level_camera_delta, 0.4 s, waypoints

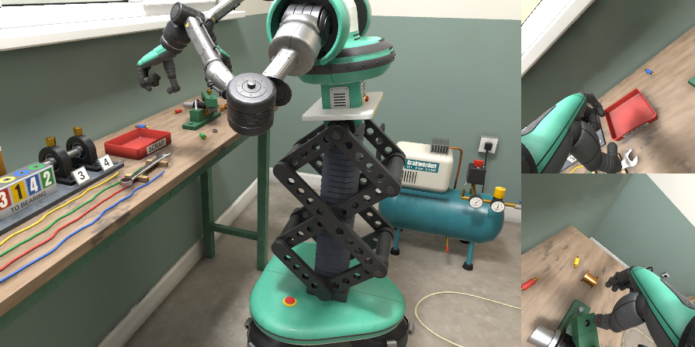R -163 296 1482, -1 100 0, 35 0 94, 54, tips 17 20 127, 21 89 128, 4 89 125, -12 101 123, -28 100 105. L -265 257 1107, -1 100 -1, 94 1 -35, 31, tips 16 -15 107, 16 -78 108, 6 -44 75, -10 -40 66, -22 -39 60. Base. Camera 1227, 0 40 92, 100 -1 0

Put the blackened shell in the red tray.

R502501503501500499488t498510498i500509497m500492499r500497499l500494503 L500499501500500500500t500500500i499500500m500500501r500500500l501500500 B500500500
